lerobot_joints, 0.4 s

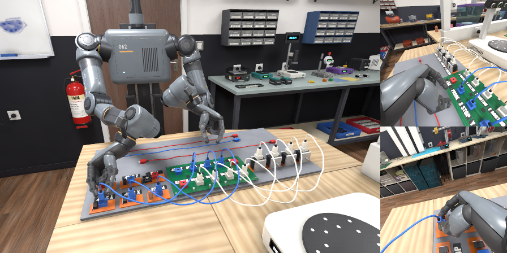R joints 39 0 -32 63 -23 -95 162, 695 -112 52, 73 -1 -69, -26 -93 -26, 0, tips 14 35 123, 24 58 125, 6 45 63, -14 43 56. L joints 8 19 -28 118 -21 -107 123, 530 239 86, 51 -10 -85, -3 -99 10, 11, tips 16 -27 123, 25 -65 125, 6 -44 75, -13 -40 67. Torso joints 689. Base. Camera 1190 36 444, -90 17 -41, 19 98 -1
{"right_j1.pos": 39.4, "right_j2.pos": -0.3, "right_j3.pos": -32.0, "right_j4.pos": 63.0, "right_j5.pos": -23.3, "right_j6.pos": -94.8, "right_j7.pos": 162.3, "right_grip.pos": 0, "right_thumb_x.pos": 14.1, "right_thumb_y.pos": 34.9, "right_thumb_z.pos": 122.8, "right_index_x.pos": 24.5, "right_index_y.pos": 58.1, "right_index_z.pos": 124.7, "right_middle_x.pos": 5.6, "right_middle_y.pos": 45.2, "right_middle_z.pos": 63.0, "right_ring_x.pos": -13.6, "right_ring_y.pos": 42.7, "right_ring_z.pos": 56.2, "left_j1.pos": 8.2, "left_j2.pos": 19.5, "left_j3.pos": -27.8, "left_j4.pos": 117.7, "left_j5.pos": -21.5, "left_j6.pos": -106.9, "left_j7.pos": 122.8, "left_grip.pos": 11, "left_thumb_x.pos": 16.5, "left_thumb_y.pos": -27.3, "left_thumb_z.pos": 123.0, "left_index_x.pos": 25.1, "left_index_y.pos": -64.9, "left_index_z.pos": 124.6, "left_middle_x.pos": 5.6, "left_middle_y.pos": -43.9, "left_middle_z.pos": 74.7, "left_ring_x.pos": -13.1, "left_ring_y.pos": -40.3, "left_ring_z.pos": 66.5, "t1.pos": 689.3, "forward.pos": 0.0, "left.pos": 0.0, "turn_left.pos": 0.0}

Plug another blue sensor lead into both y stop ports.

{"right_j1.pos": 39.4, "right_j2.pos": -0.6, "right_j3.pos": -31.4, "right_j4.pos": 61.4, "right_j5.pos": -22.7, "right_j6.pos": -93.3, "right_j7.pos": 163.2, "right_grip.pos": 0, "right_thumb_x.pos": 17.1, "right_thumb_y.pos": 47.4, "right_thumb_z.pos": 118.7, "right_index_x.pos": 23.4, "right_index_y.pos": 45.4, "right_index_z.pos": 119.5, "right_middle_x.pos": 5.6, "right_middle_y.pos": 45.2, "right_middle_z.pos": 62.9, "right_ring_x.pos": -13.4, "right_ring_y.pos": 42.3, "right_ring_z.pos": 56.7, "left_j1.pos": 8.4, "left_j2.pos": 19.4, "left_j3.pos": -27.8, "left_j4.pos": 117.4, "left_j5.pos": -21.4, "left_j6.pos": -106.9, "left_j7.pos": 122.8, "left_grip.pos": 11, "left_thumb_x.pos": 16.6, "left_thumb_y.pos": -27.3, "left_thumb_z.pos": 123.0, "left_index_x.pos": 24.6, "left_index_y.pos": -64.9, "left_index_z.pos": 124.6, "left_middle_x.pos": 5.6, "left_middle_y.pos": -43.9, "left_middle_z.pos": 74.9, "left_ring_x.pos": -13.2, "left_ring_y.pos": -40.2, "left_ring_z.pos": 66.6, "t1.pos": 689.2, "forward.pos": 0.0, "left.pos": 0.0, "turn_left.pos": 0.0}
